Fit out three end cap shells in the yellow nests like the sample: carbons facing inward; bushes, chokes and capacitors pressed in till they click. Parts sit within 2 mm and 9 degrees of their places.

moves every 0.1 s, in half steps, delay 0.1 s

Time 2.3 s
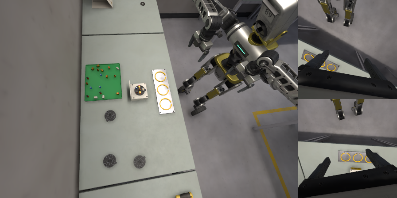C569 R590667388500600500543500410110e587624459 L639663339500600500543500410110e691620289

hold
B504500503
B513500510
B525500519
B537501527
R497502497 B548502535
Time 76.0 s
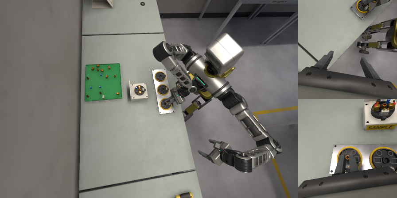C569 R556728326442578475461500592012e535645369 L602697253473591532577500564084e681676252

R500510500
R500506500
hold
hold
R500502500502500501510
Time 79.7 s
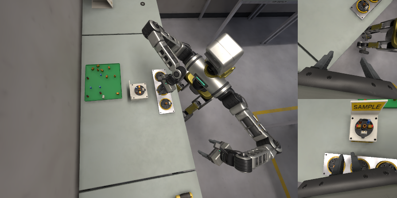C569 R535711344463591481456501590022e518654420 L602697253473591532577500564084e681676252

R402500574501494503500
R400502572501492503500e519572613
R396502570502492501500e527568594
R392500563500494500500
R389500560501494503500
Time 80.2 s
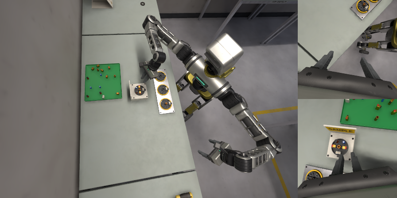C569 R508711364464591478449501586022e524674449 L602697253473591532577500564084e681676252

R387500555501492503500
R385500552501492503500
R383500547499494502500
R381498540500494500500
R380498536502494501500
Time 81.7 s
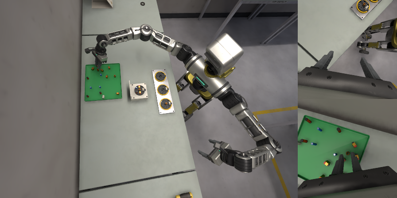C569 R429727392468591472435501576022e514679433 L602697253473591532577500564084e681676252

hold
R500500500
hold
R501500498
R497510495
R494518494
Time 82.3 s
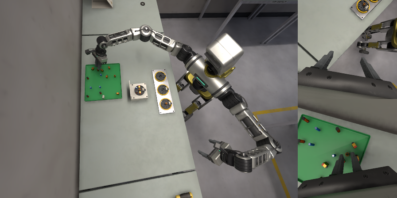C569 R429729391468591472436500577022e514679433 L602697253473591532577500564084e681676252

R494520492
R495518494
R497510497
R498506499
hold
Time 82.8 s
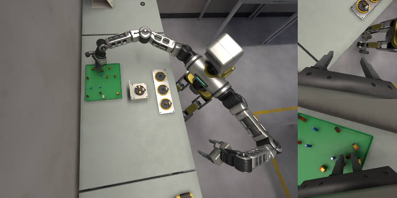C569 R428733390468591472436500577022e513681431 L602697253473591532577500564084e681676252

hold
R500500500502498501478
hold
R500500500500500500500
hold
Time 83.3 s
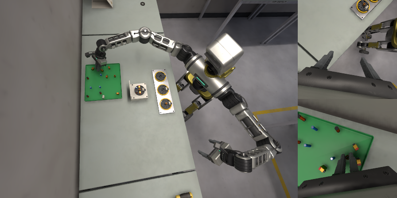C569 R428733390468591473435500576012e513681430 L602697253473591532577500564084e681676252

hold
hold
R500484500
R503462499
R512432495500494500500
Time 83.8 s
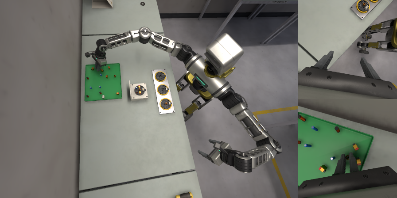C569 R428731390468591473435500576012e513679431 L602697253473591532577500564084e681676252

R528412492500486500500
R559412485500470500500
R589426477500454500500e526480552
R607454473500442500500e528494557
R620478470501436498500
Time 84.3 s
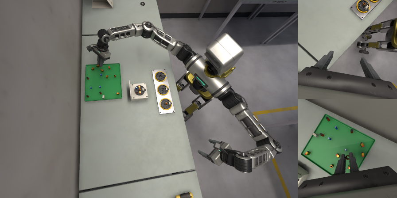C569 R443710386475590465417499556012e519674442 L602697253473591532577500564084e681675252

R625494468501434498500
R626500466499432497500
R626502466499432497500
R626502466501434498500
R626502466501434498500
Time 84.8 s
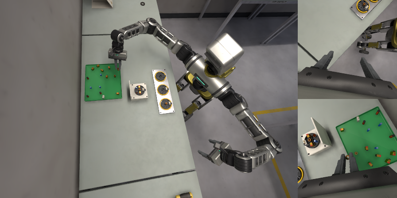C569 R477708377500591458400499496012e524679451 L602697253473591532577500564084e681675252

R626502466501432498500
R627502468501432498500
R628502466501434498500e493488487
R628502466501434496500e489478480
R626500466501432496500
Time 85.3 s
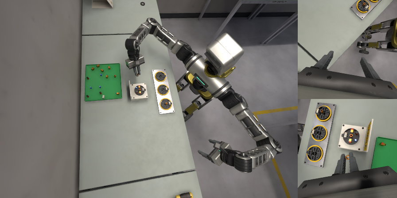C569 R511708367525591467422499438012e523677449 L602697253473591532577500564084e681676252

R626500466501432498500
R626506466499434497500
R621522468499438497500e477470440
R609540471501444498500
R580554479501458498500
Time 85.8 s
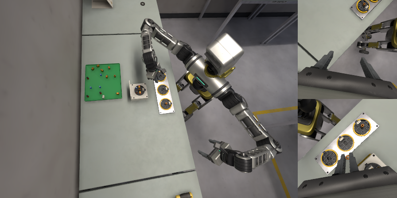C569 R545711358539591488472500404012e516669434 L602697253473591532577500564084e681676252

R548560486499474497500
R525548493499488497500
R509532497
R503516499
hold
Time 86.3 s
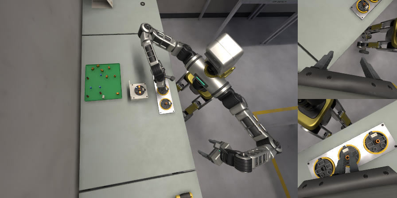C569 R554723355541591495489500401012e514671428 L602697253473591532577500564084e681676252

hold
R498506499
R498514499501500498500
R500520500
R500522500
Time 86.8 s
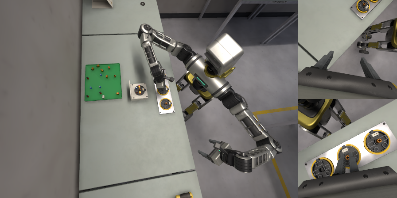C569 R554726355542591495489500401012e513673428 L602697253473591532577500564084e681676252

R500520500
R501516498
R500510500
R500506500
hold
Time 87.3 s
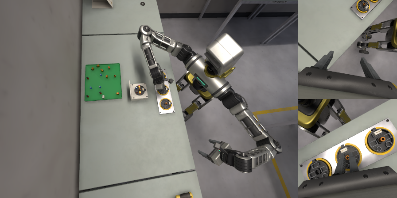C569 R554730355542591495489500401012e513674427 L602697253473591532577500564084e681676252

hold
R500502500500500500510
R500502500500500500508
R500500500
hold
R500494500e502490501
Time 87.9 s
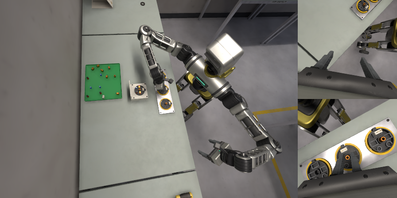C569 R554730355542590495489500401020e513674427 L602697253473591532577500564084e681676252

R500484500
R503482499
R507490498
R506498500
hold
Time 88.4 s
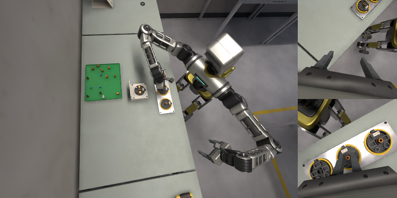C569 R555727355542591495489500401020e513672427 L602697253473591532577500564084e681675252

hold
R500500500500500500480
hold
hold
hold
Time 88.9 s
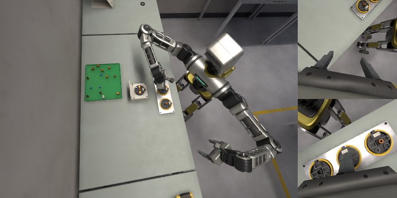C569 R555727355542591495489500401000e513672427 L602697253473591532577500564084e681675252

hold
R500506500
R500512500
R502514501
R500516500
R500520500
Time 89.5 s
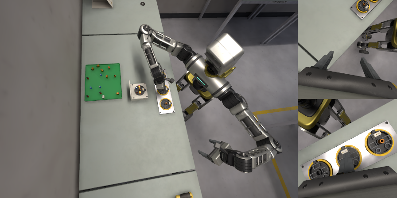C569 R555729355542590495489500401000e513673427 L602697253473591532577500564084e681675252

R499524502
R500524500
hold
hold
R500498500
R497472501501502503500
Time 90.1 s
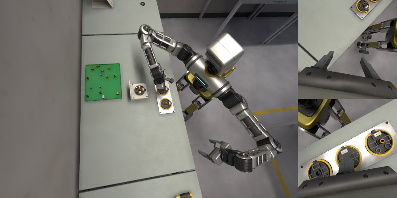C569 R555729355542590495489500401000e513673427 L602697253473591532577500564084e681676252

R487438508499510502500
R467418517500520500529e519482546
R436434530500538500500e529498574
R411460544500550500500
R397482548500556500500
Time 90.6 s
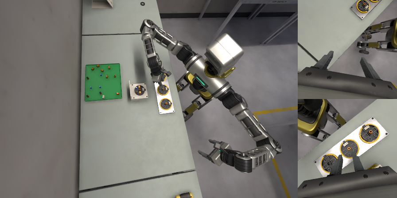C569 R542713362539591484462500407029e519673442 L602697253473591532577500564084e681676252

R390496545500556500500
R385502540500554500500
R382502535502552501500
R380502528502548501500
R378502521502548501500
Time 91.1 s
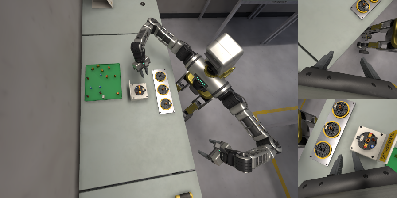C569 R511712372527590467422500437029e526681454 L602697253473591532577500564084e681676252

R378502516502548501500
R379502511499546502500e490486484
R379502506499544502500
R377502506501544503500
R375508505502546501500
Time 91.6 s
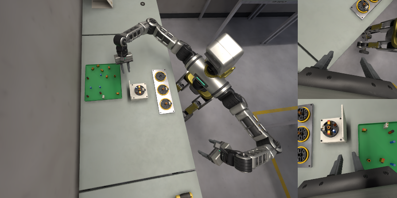C569 R477712376511590459403501476029e522678448 L602697253473591532577500564084e681676252

R377514504501544503500
R387530505501542503500
R400548506499538502500
R427560507499528502500
R455562505501516503500
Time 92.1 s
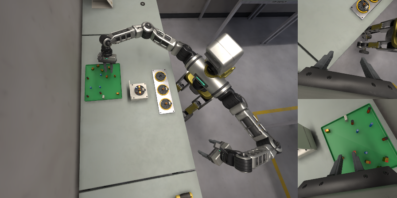C569 R450722378496590457401501512029e515678436 L602697253473591532577500564084e681676252

R476548503501508503500
R492532500
R498516499
hold
R500500500
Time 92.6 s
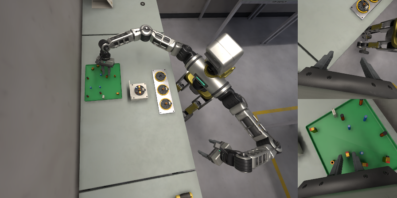C569 R447729379494591458401500515029e514680435 L602697253473591532577500564084e681676252

hold
R501502498
R500510494
R499518491
R499520489
R499516491
R499510496
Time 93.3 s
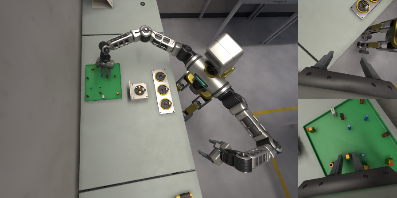C569 R446733377494591458401500515029e514681433 L602697253473591532577500564084e681676252

R501506498
hold
hold
R500500500500500500471
hold
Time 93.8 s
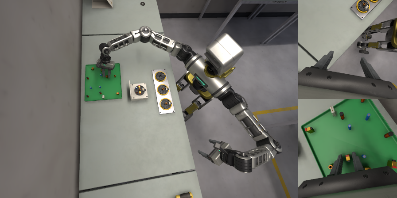C569 R446734376494591458401500515029e514681433 L602697253473591532577500564084e681676252

hold
hold
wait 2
R500482500e501486498
R500462500
R507432498500494500500
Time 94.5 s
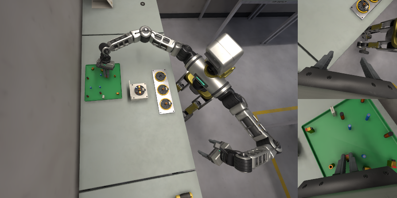C569 R446731376493591458401500515011e514679433 L602697253473591532577500564084e681676252

R519406493500482500500
R543396482500460500500
R569404473500438500500
R588430467503422499500
R597456463503414499500
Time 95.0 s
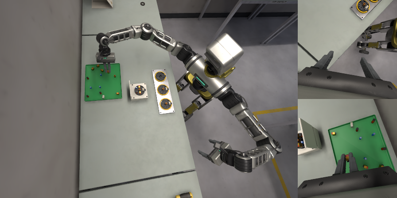C569 R458707372508591458402499479011e514671430 L602697253473591532577500564084e681676252

R600478462501412498500e496486478
R600494462499410497500e498488479
R602500463499408497500
R600502462500410500500
R600502462500410500500
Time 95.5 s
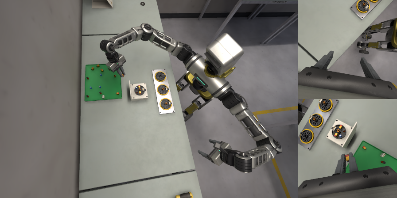C569 R485702361537591479452500412011e513669423 L602697253473591532577500564084e681676252

R600502462501412498500
R600500462501412498500e497486449
R599500464500412500500e502474446
R599500464500412500500e512456441
R599500464501412498500e521444433
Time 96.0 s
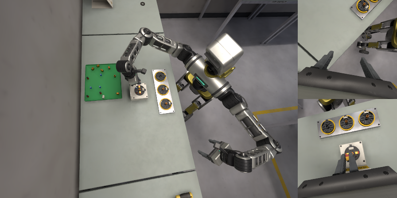C569 R513703350539591515535500406011e513662408 L602697253473591532577500564084e681676252

R598498461501412498500e524452430
R597500463500412500500e522470423
R599508464498414499500e523484419
R597518463499414497500e526492416
R590542465501420498500e526504416
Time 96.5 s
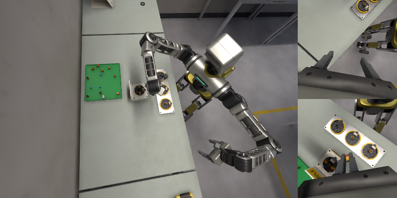C569 R541704340515591540594500465011e520654386 L602697253473591532577500564084e681676252

R578566470500430500500e523518419
R555576479498450499500e515528440
R531572487498472499500e506530462
R514554496e500524481
R504532499500498500500e498512493
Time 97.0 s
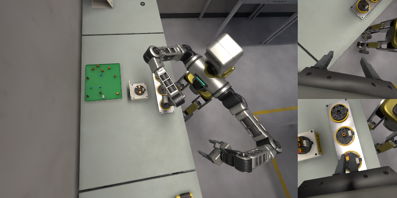C569 R556721334494590542599500514011e523661371 L602697253473591532577500564084e681676252

R500514500
hold
hold
hold
hold
R498506499
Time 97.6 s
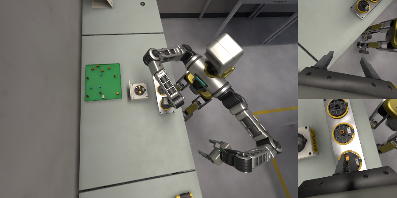C569 R556724334494590542599500514011e523661371 L602697253473591532577500564084e681676252

R499514497
R499522497
R500524500
R502520501498500499500
R500514500
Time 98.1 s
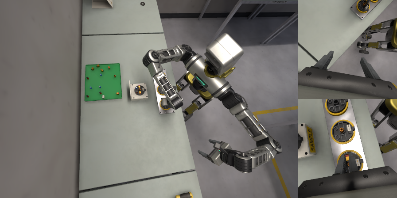C569 R556729333494591542599500514011e522664370 L602697253473591532577500564084e681676252

R499512502
R500514500
hold
hold
R500502500500500500510
